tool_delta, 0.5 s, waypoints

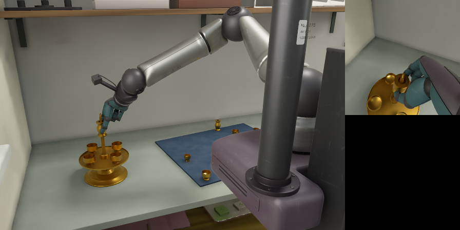R -247 381 949, -41 90 -11, -28 -1 96, 15, tips 15 26 124, 15 67 125, 7 45 63, -10 43 56, -22 42 51. Base. Camera 569, 0 34 94, 100 1 0

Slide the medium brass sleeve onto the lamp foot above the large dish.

R497499506499501500486t502524492i504476492m500500500r500500500l501499501 B500500500
